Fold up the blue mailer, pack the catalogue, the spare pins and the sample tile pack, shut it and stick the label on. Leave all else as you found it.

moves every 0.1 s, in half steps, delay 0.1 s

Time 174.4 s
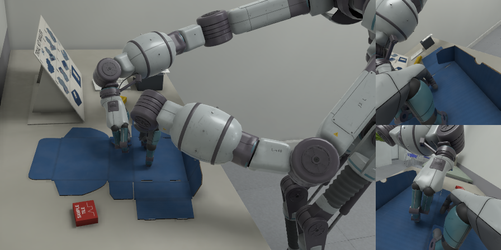C530 R469684529524597493507491401029t524524633i525592635m508554593e535609624 L488689520499600500517500401046t520487653i521397654m508446592e593643459

R489466570499500518500 L508508480t501504501
R487474576497500524500 L506484473t502507500i502496500
R492470569497500524500 L506462475t502506500i502499500
R499450546497500516500e508474571 L505464485t500502500
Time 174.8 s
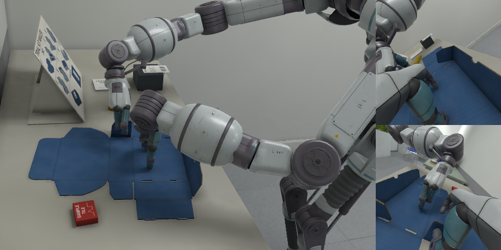C530 R466677543508599492509491401029t524524633i525592635m508554593e536607648 L489685516500600499517499401053t522492653i522392655m508446593e594641456

R503430518e497462537 Li500501500
R499448502 L502506499t499499500
R501488498 Lt500499500i499501500
R501510498
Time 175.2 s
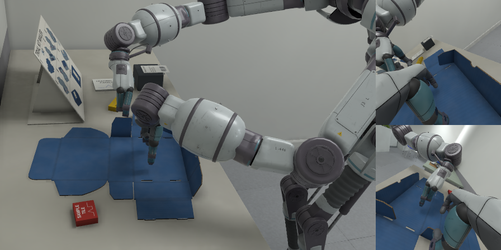C530 R466666546505599491509491401029t524524633i525592635m508554593e536601653 L490682515500600499517499401053t521492653i522393654m508446593e594640455

hold
hold
hold
R504506499
